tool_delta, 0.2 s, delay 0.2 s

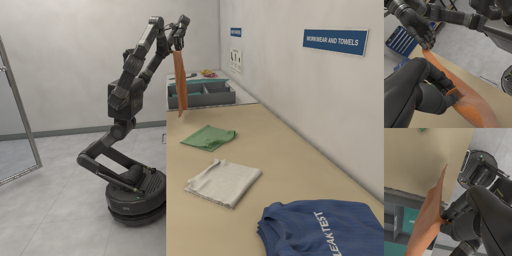R -152 155 1743, 28 42 86, -13 91 -40, 0, tips 13 36 125, 21 50 126, 3 49 127, -13 47 122, -28 49 110. L -114 156 1946, -3 100 -8, 36 9 93, 1, tips 19 -38 124, 22 -55 127, 4 -53 126, -13 -47 122, -27 -49 109. Base. Camera 1458, -2 37 93, 100 6 0

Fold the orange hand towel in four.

R500500498500500500500t504524491i498489495m502493497r500501500l500500500 L501500500500500500499t499479492i498517493m500507496r500500500l500500500 B500500500
